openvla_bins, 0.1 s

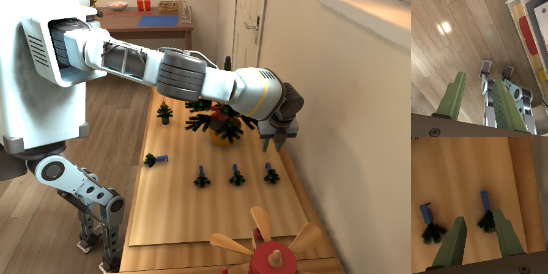R 216 35 897, -2 66 75, 100 -4 5, 34. L -537 -434 1317, 0 80 60, 80 36 -47, 34. Base. Camera 700, 0 -79 -61

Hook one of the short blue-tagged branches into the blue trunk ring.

129 134 132 128 128 128 79 128 128 128 128 128 128 78 128 128 128
